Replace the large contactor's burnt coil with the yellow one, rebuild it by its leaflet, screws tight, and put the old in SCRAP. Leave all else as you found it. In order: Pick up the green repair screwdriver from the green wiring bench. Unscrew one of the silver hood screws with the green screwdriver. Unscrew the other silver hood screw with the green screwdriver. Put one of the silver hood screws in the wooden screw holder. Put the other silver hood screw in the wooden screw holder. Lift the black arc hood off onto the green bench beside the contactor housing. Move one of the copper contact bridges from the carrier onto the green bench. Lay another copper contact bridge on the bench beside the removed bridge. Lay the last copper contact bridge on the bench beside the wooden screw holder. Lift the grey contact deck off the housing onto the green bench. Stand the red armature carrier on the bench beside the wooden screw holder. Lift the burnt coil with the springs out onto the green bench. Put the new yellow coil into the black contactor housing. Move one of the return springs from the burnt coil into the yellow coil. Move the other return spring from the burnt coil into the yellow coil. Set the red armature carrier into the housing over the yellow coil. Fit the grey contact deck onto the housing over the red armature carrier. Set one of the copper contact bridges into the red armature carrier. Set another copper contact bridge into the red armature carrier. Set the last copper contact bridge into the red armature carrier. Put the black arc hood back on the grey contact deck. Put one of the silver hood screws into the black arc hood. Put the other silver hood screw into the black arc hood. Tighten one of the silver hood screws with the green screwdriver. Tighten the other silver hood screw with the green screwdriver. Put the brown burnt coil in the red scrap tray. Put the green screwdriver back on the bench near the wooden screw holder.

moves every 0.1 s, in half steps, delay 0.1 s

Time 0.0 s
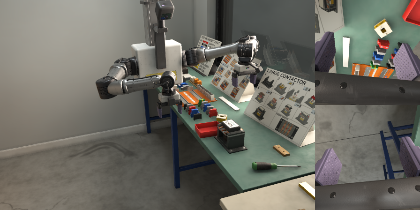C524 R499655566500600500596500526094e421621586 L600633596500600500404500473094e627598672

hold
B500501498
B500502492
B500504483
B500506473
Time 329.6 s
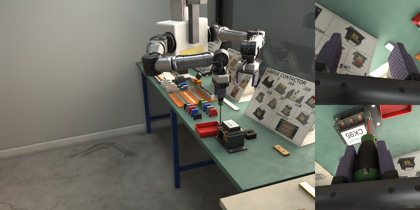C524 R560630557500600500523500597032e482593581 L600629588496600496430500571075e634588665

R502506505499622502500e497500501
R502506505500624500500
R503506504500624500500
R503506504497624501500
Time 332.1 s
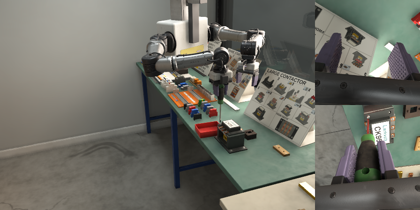C524 R560629558500600500583500555032e482593581 L600629588496600496430500571075e634588665

R496500495500380500500
R498498495499378502500
R499498493499378502500
R501500494500380500500e503492499
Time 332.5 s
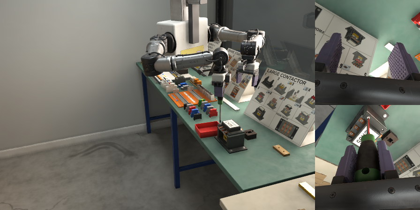C524 R560629557499600500509500600032e482593581 L601629588496600496430500571075e634588665

R503500495500380500500
R503498495500380500500
R505500496500378500500
R506500497500378500500
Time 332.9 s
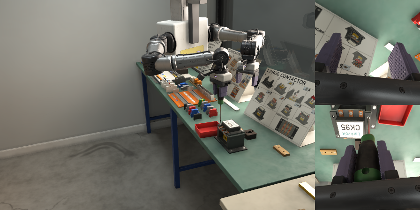C524 R560629556500600500436500577032e483592581 L600629588496600496430500571075e634588665

R506500497500380500500e507496499
R507500499500380500500
R506498501500380500500
R505500503500380500500e503492499
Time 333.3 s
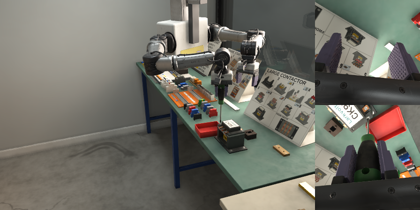C524 R562629555500600500401500486032e484592580 L600629588496600496430500571075e634588665

R505502503500386500500
R502508501500428500500
R500514500500482500500
R498512499500546500500
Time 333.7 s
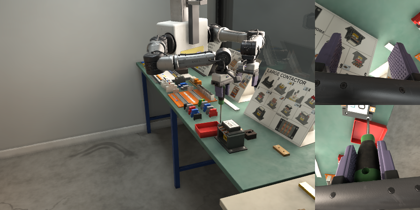C524 R562630556500600500421500439032e485591580 L600629588496600496430500571075e634589665

R496508498500594500500
R494506499500616500500
R494506499500622500500e493502501
R493506501500624500500
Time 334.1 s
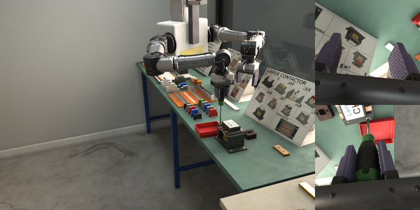C524 R561631555500600500401500512032e484592580 L600629588496600496430500571075e634589665

R495506502500622500500
R494506503500622500500
R495506504498622499500e496500500
R497506505498624499500
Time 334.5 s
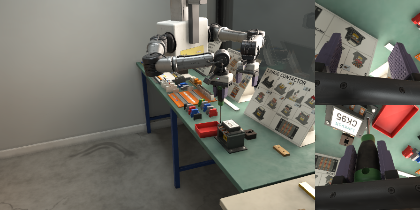C524 R560631556500600500438500578032e483593581 L600629588496600496430500571075e634588665

R497506505500624500500
R499506506500622500500
R499506506497622501500e496500500
R501506507497622501500
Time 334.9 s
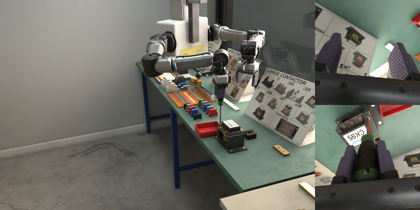C524 R560631557500600500533500594032e482593581 L601629588496600496430500571075e634588665

R502506505498624499500
R503506504498624499500
R505506503500622500500e504504500
R506506501499622502500
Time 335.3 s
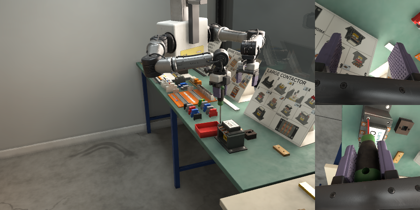C524 R560631558500600500590500543032e483594581 L601629588496600496430500571075e634588665

R506506501499622502500
R504506500498624499500e507502499
R503506499498624499500
R504506497500622500500
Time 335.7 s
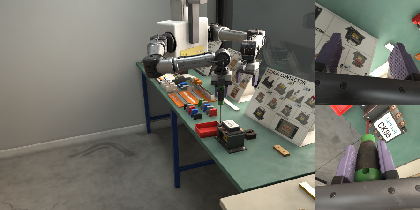C524 R562631558500600500584500446032e484595581 L600629588496600496430500571075e634588665

R505506496499614502500
R501506498499574502500
R500504500
hold
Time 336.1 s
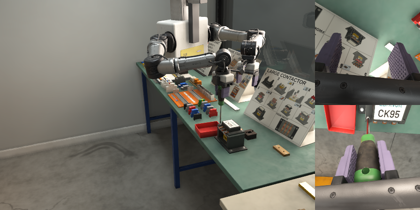C524 R563631558500600500544500410032e485596581 L601629588496600496430500571075e634588665

hold
R500496500
R499488502500494500500
R496488503500452500500e494486499
